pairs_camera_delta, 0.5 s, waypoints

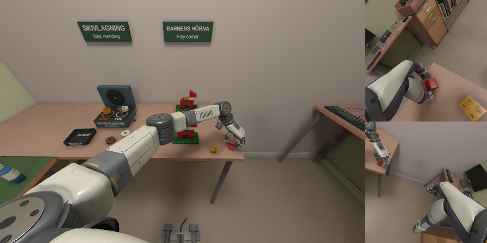R 488 125 212, 0 78 63, 40 -58 71, 96, tips 15 -12 123, 21 106 124, 4 106 125, -13 107 122, -28 104 102. L 276 126 675, 0 77 63, -89 -29 35, 40, tips 15 -20 124, 24 -75 125, 6 -75 125, -10 -40 66, -21 -39 59. Base. Head 23 39. Camera 554, 0 -78 -63

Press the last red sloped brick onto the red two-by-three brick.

R: position x=+0 y=+0 z=+0 | L: position x=+0 y=+11 z=+8 grip=-14 thumb thumb_x=+0 thumb_y=-6 thumb_z=+0 index index_x=+0 index_y=+8 index_z=+0 middle middle_x=+0 middle_y=+10 middle_z=+0 ring ring_x=+0 ring_y=+0 ring_z=+0 little little_x=+0 little_y=+0 little_z=+0 | base forward=+0 left=+0 turn_left=+0.0
